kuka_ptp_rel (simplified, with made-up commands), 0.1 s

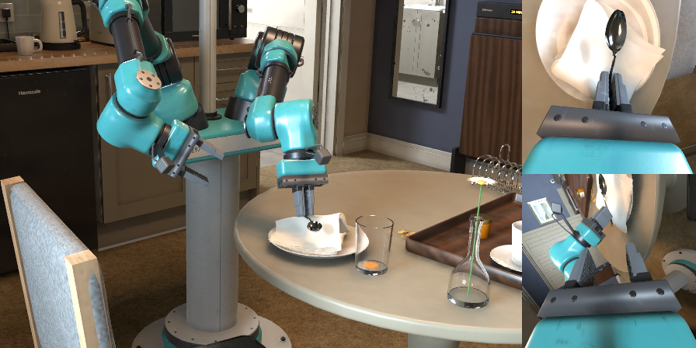R joints 30 46 68 47 67 154, 682 -477 161, 42 76 -50, -23 -44 -87, 50. L joints -37 89 38 -29 44 27, 774 -305 62, 38 -18 -91, -44 -90 0, 6. Camera 1824 -1256 554, -75 60 -28, 62 79 2

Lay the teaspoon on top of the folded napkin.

L: PTP_REL {A1 0.09, A2 -0.19, A3 0.93, A4 -0.37, A5 -0.68, A6 0.44}
L: GRIP(0.0)
